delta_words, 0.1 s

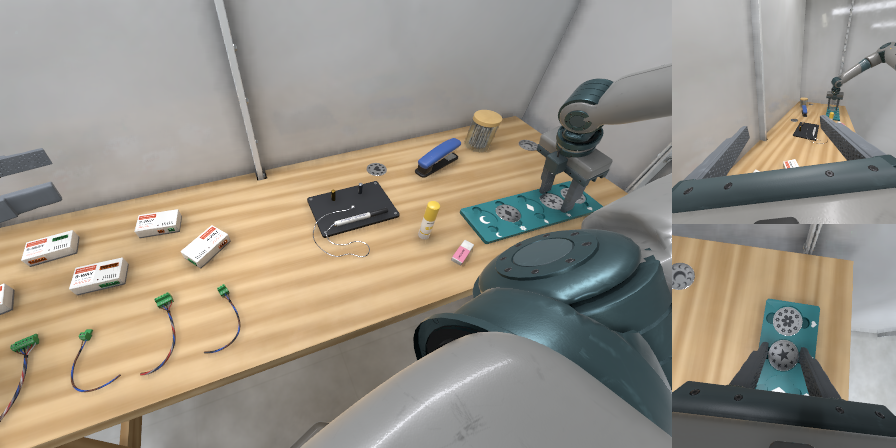R 527 505 530, 34 93 11, 31 0 -95, 56. L -401 268 325, 75 11 65, 66 -16 -74, 128. Base. Camera 526, 0 75 66, 100 0 0

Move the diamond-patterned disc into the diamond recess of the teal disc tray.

R left 7 up 12 near 2 tipaway 0 open 12 L right 0 tipaway 0 B500500500
